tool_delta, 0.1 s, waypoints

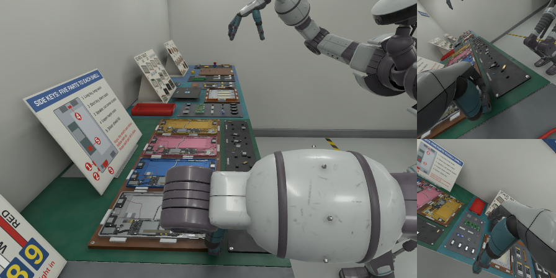R 181 84 1377, 0 100 0, -100 0 10, 119, tips 21 -14 152, 30 130 154, 6 130 155. L 16 445 450, 4 100 9, -10 9 -99, 0, tips 24 -49 133, 28 -67 135, 9 -54 90. Base. Camera 444, 0 41 91, 100 1 0

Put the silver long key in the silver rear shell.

R501499499 L500500501500500499501t501495497i501506496m500500496 B500500500
